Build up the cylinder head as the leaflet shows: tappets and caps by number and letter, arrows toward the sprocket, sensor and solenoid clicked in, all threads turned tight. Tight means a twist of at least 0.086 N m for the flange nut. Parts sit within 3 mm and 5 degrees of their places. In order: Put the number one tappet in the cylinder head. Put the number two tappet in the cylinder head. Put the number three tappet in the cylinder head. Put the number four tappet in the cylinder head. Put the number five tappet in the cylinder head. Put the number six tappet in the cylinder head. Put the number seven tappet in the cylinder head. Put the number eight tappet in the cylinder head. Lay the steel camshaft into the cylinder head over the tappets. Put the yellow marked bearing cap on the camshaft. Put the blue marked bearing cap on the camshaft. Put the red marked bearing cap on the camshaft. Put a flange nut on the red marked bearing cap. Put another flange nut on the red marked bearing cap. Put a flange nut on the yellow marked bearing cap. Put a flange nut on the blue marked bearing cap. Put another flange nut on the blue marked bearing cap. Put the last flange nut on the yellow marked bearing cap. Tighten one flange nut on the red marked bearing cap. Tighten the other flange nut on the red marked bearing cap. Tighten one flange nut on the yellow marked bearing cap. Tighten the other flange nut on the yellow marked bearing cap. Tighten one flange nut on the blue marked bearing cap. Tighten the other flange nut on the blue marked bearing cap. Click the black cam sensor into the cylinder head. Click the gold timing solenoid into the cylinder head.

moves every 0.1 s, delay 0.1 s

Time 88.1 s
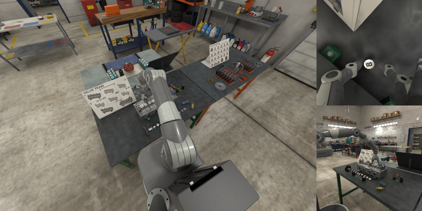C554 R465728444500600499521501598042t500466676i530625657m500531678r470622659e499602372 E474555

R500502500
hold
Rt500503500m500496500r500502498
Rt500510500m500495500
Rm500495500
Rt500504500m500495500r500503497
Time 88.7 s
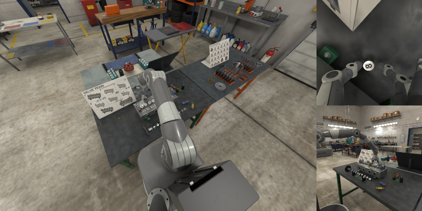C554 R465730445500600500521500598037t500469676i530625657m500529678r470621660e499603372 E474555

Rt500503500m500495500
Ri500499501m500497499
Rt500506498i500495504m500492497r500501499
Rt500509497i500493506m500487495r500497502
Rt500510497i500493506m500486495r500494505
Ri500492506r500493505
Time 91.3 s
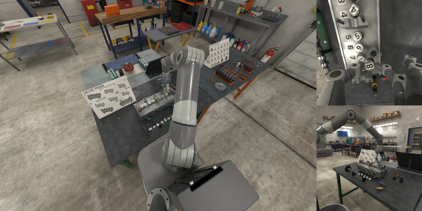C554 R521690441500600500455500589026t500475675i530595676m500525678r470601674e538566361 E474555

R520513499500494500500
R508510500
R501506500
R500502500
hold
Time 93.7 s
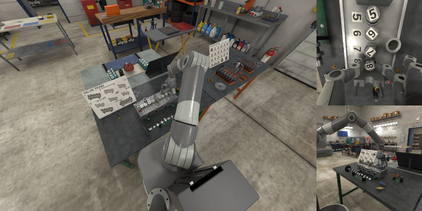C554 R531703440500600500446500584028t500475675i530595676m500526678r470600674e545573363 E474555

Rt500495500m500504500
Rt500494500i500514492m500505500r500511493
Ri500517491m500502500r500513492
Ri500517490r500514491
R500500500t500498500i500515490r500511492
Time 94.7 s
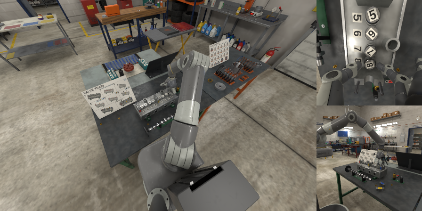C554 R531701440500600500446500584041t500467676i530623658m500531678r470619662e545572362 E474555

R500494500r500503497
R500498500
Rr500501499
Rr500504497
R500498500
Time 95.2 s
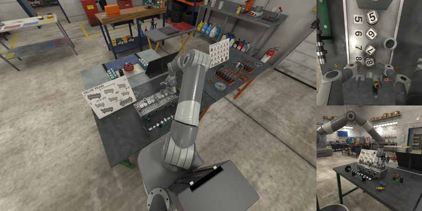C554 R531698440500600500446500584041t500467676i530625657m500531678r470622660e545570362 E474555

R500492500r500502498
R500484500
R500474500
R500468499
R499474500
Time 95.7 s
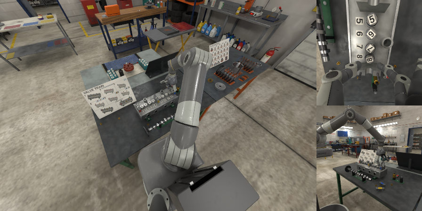C554 R532691440500600500446500584041t500467676i530625657m500531678r470625657e544566359 E474555

R499484499
R500493500
hold
R500500500
hold
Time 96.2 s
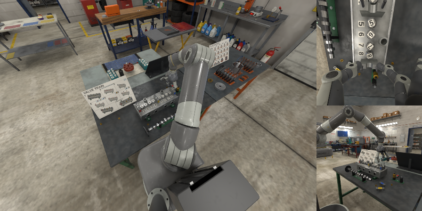C554 R531683440500600500446500584041t500467676i530625657m500531678r470625657e544562357 E474555

Rm500501500
Rt500491503i500495504m500509502r500495504
Rt500474506i500485511m500528505r500485512
Rt500452503i500474517m500541503r500475517
Rt500449498i500473516m500549497r500473516
Rt500464496i500479511r500478511
Rt500482496m500520496
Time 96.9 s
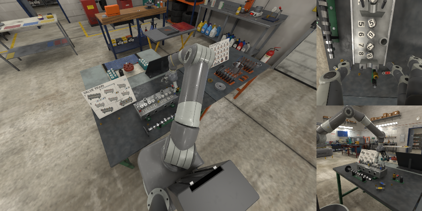C554 R531683440500600500446500584120t500428681i530602673m500571682r470602673e544562357 E474555

Rt500490496i500495502m500507498
hold
Rt500501498i500495500m500496499r500495500
R499497496t500511499i500487500m500488500r500487500
R497494489i500488500m500488500r500488500
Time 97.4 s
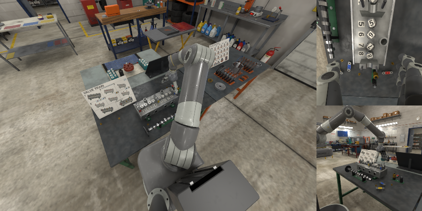C554 R531683440500600500446500584152t500408676i530589678m500589678r470589678e544562357 E474555

R494493475t500510500i500489500m500488500r500488500
R491494462t500508500i500488500m500489500r500488500
R489496452t500507500i500488500m500489500r500488500
R488499447t500506500i500488500m500489500r500488500e499472472
R487503446t500507499i500488500m500489500r500488500e498475474
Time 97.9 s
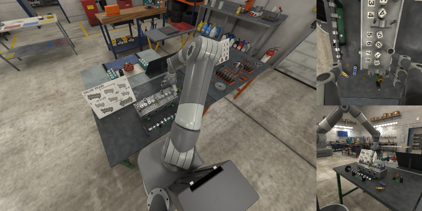C554 R528680424500600500446500584123t500424676i530569678m500570678r470569678e543550347 E474555

R488508446t500508499i500488500m500488500r500488500e495479478
R488513447t500509499i500488500m500488500r500488500e493483482
R487517448t500509500i500488500m500488500r500488500e492488486
R488521450t500510500i500488500m500488500r500488500e491492492
R489525452t500511500i500488500m500488500r500488500e490496498
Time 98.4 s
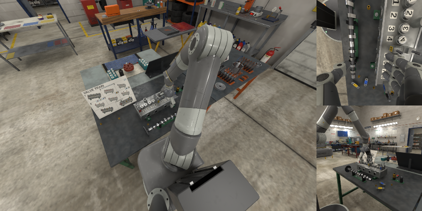C554 R521686394500600500446500584095t500434676i530552678m500553678r470551678e540539335 E474555

R489528454t500511500i500488500m500488500r500488500
R490530458t500511500i500495500m500495500r500495500
R491528465t500512500i500495500m500495500r500495500
R493523473t500512500i500497500m500496500
R497517484t500512500
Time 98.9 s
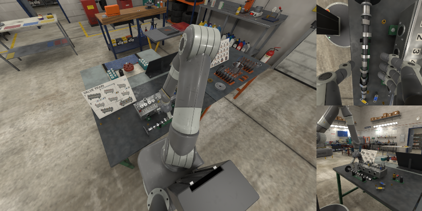C554 R515701370500600500446500584067t500449676i530539678m500540678r470538678e531540338 E474555

R499512494t500501500m500498500r500498500
R500506498t500503499i500497499m500496499r500497499
R500502500t500501500i500499500m500499500r500499500
Rt500505500i500498500m500498500r500499500
Rt500503500i500501500m500501500r500501500
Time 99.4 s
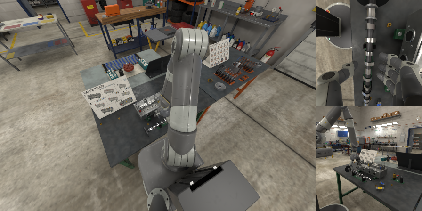C554 R514707366500600500446500584054t500458676i530535678m500535678r470534678e526542342 E474555

Ri500499500m500499500r500499500
Rt500502500i500501500m500501500r500501500
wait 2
R500507500
R500514500
R500520500
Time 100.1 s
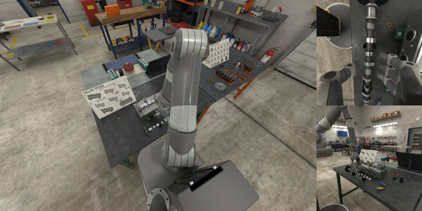C554 R514708366500600500446500584050t500462676i530535678m500535678r470535678e526543343 E474555

R500523500
R500522500
R500519500
R500515500
R501511500
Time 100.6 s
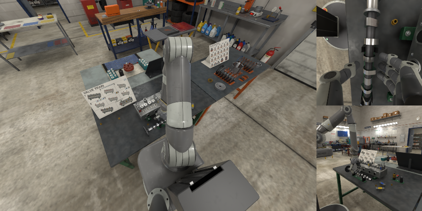C554 R514720365500600499446501584050t500462676i530535678m500535678r470535678e519553352 E474555

R501506500
hold
hold
Rt500504500i500496500m500496500r500496500
Rt500505500i500495500m500495500r500495500
Rm500495500
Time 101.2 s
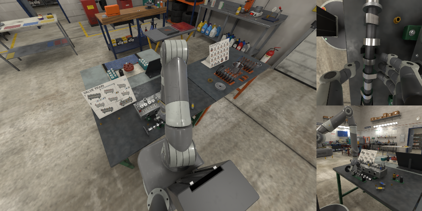C554 R514723366500600500446500584049t500462676i530535678m500535678r470535678e517555354 E474555

Rt500505500i500495500m500495500r500495500
Rt500505500i500495500m500495500r500496500
Ri500495500m500495500r500496500
Rt500505500i500495500m500495500r500496500
Rt500505500i500495500m500495500r500496500
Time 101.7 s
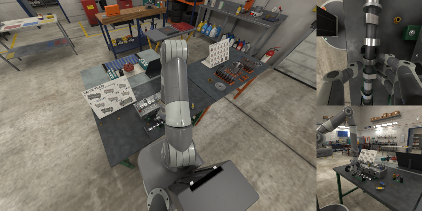C554 R514723366500600500446500584034t500469676i530527678m500527678r470528678e517555354 E474555

Ri500495500m500495500r500496500
Rt500504500i500495500m500495500r500496500
Rt500504500i500495500m500495500r500496500
Rt500504500i500499500m500495500r500496500
Rt500504500i500500499m500495500r500496500
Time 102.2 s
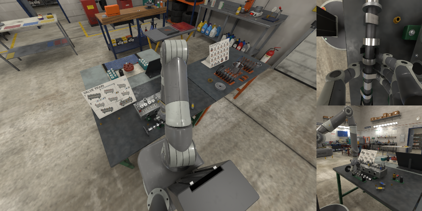C554 R514723366500600500446500584022t500475676i530523679m500520678r470522678e517555354 E474555

Rt500499500m500495500r500496500
Rt500501500i500498499m500499500r500501500
Rt500508497i500493498m500496498r500496498
Rt500518493i500489497m500492496r500492497
Rt500523490i500486496m500488495r500488496
hold
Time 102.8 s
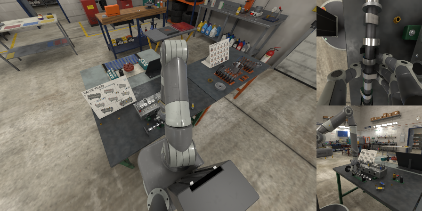C554 R514723366500600500446500584014t500479675i530522678m500516678r470519677e517556354 E474555

Ri500486495m500488495
hold
hold
Ri500486496
R499498500
R499497500
hold
R499497500
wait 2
R499492500
R499486500
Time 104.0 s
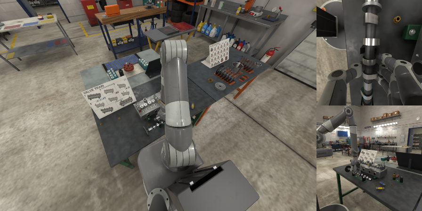C554 R514723365500600500447500585012t500480675i530521678m500515677r470517677e517556354 E474555

R499479500
R499473500
R496463505
R492459512
R487461521
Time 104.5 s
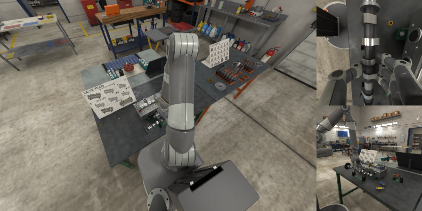C554 R513711367500600500446500584012t500480675i530520678m500515678r470517677e522547347 E474555

R483465527
R480464531
R480464531
R481464530
R481464530
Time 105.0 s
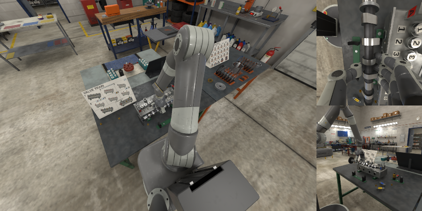C554 R503694382500600500446501584012t500480675i530520678m500515678r470517677e528540338 E474555

R481464531
R481466530e499500499
R481475529
R482486528
R482500528
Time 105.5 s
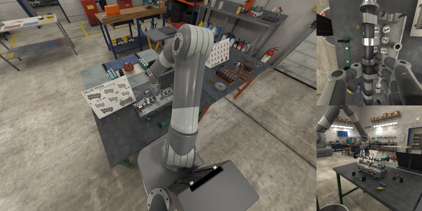C554 R493680399500600499446501584012t500480675i530520678m500515678r470517677e527539338 E474555

R483511527
R487516521
R491515514
R496508506
R498502501
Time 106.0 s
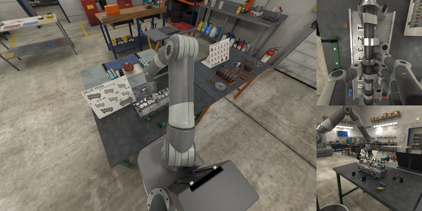C554 R485689410500600499446501584012t500480675i530520678m500515678r470517678e523550350 E474555

hold
R501495499
hold
R501494499
hold
hold
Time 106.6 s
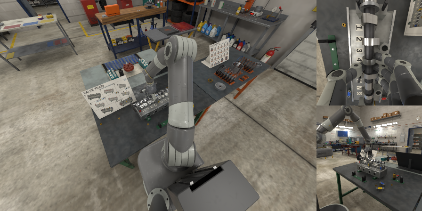C554 R485691411500600500446500584012t500480675i530520678m500515678r470517678e522552351 E474555

hold
hold
R501494499
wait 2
R500494498
hold
R500494499
R501498500501502500500
R501502499500504500500
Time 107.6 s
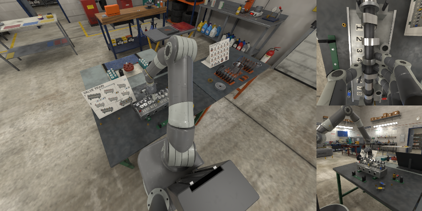C554 R485691411500600500446500584012t500480675i530520678m500515678r470517678e522552351 E474555

R501503499500504500500
R500502499
R500504499
R500506499
R500504499
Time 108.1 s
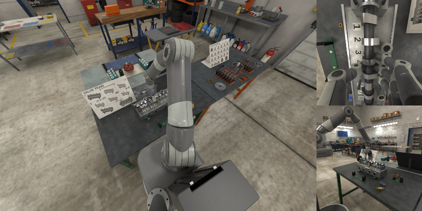C554 R486697411500600500450500587012t500480675i530520678m500515678r470517678e521554353 E474555

R500501499
R500498499
hold
hold
R500501499t500511496i500494498m500494498r500495498
R500500499t500501500i500499500m500499500r500499500
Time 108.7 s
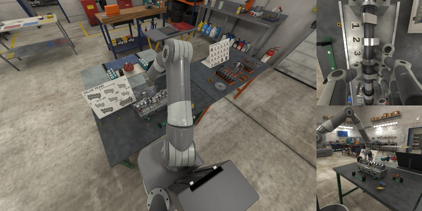C554 R486699411500600500450500587012t500480675i530520678m500515678r470517678e520556355 E474555

Rt500498500i500502500m500502500r500502500
Rt500497500i500503500m500503500r500503500
R500498499t500496500i500504500m500504500r500504500
Rt500492500i500508500m500511500r500509500
Rt500486501i500513500m500519500r500515500
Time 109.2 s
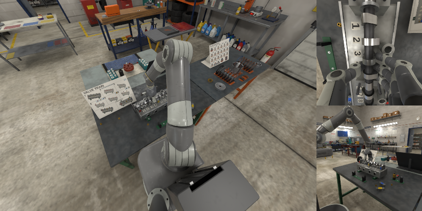C554 R485699411500600500450500587018t500477675i530523679m500518678r470521678e520556355 E474555

R500499499t500489501i500512500m500515500r500516500
R500498500t500492500i500512500m500508500r500509500
R499498500i500511500r500502500
R499496500t500498500i500510500
R499491500i500510501
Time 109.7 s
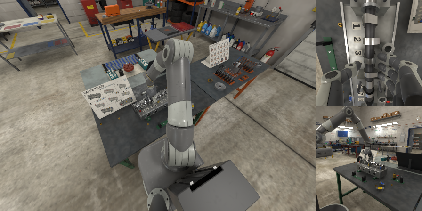C554 R486698411500600500450500587047t500464676i530531677m500535678r470536678e520555354 E474555

R498481500i500509501
R499475500
R500479500i500497500
R501487500i500494500
R500494500
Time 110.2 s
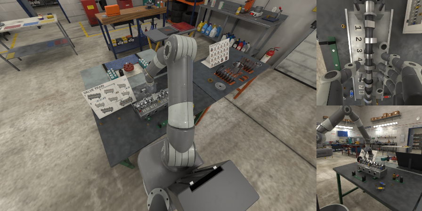C554 R485689411500600501450499587048t500463676i530541678m500535678r470535678e521550350 E474555

hold
hold
Ri500499500
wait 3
R500501501
hold
hold
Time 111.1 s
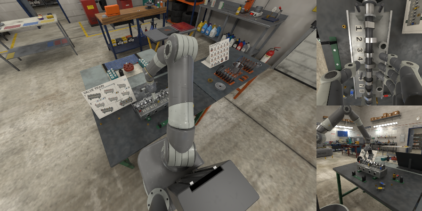C554 R485687411500600500450500587048t500463676i530535678m500535678r470535678e521549350 E474555

hold
Rt500497501i500504501m500503501r500504501
Rt500483505i500521503m500516504r500523504
Rt500463505i500552501m500535504r500555499
Rt500451500i500576484m500542501r500571487
Rt500459496i500567476m500540496r500557482
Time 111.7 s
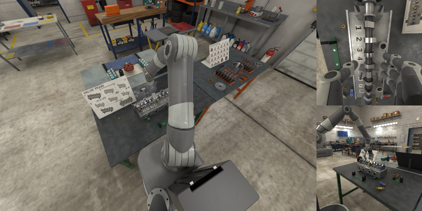C554 R485687411500600500450500587077t500449680i530556682m500550682r470558682e521550350 E474555

Rm500525495r500533484
Rt500488496i500518487r500516489
Rt500494498r500511492
Rr500509493
R503497500t500506499m500492500e505499499
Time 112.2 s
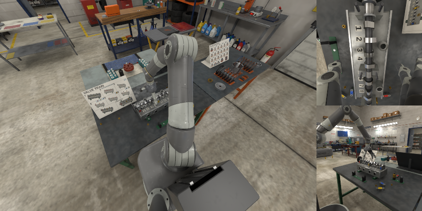C554 R485687411500600500450500587152t500409677i530625657m500590678r470619662e521550350 E474555

R508493500500501500500t500512500m500488500e508496497
R520488501500504500500m500488500e511492492
R534483501500506500500t500509499m500489500e517489488
R546480502500508500500t500507499m500489500
R553478503500509500500t500507500m500489500
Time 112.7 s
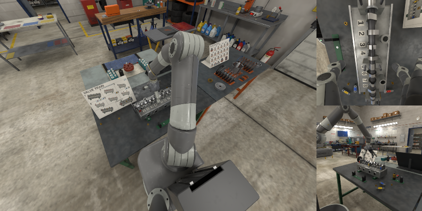C554 R494682411500600501455500589133t500420676i530625657m500576678r470624657e527546346 E474555

R555478502499509500500t500507500m500489500
R555479503499510500500t500507500m500489500
R557485503499510500500t500508500m500490500
R559492503500510500500t500508500m500496500
R559502503500511500500t500508500m500497500
